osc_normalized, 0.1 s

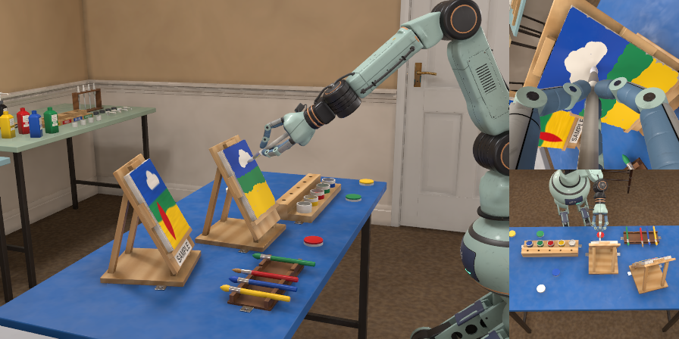R 591 54 251, 79 -22 -58, -56 15 -82, 6, tips 0 -12 145, 9 4 145, -10 4 145. Base. Camera 427 1634 608, 12 -96 -25, -99 -12 -1

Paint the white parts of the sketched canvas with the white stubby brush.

[-0.009, -0.038, 0.000, 0.000, 0.000, 0.000, 1.00, 0.000, 0.000, 0.000, 0.000, 0.000, 0.000, 0.000, 0.000, 0.000, 0.000, 0.000, 0.000]
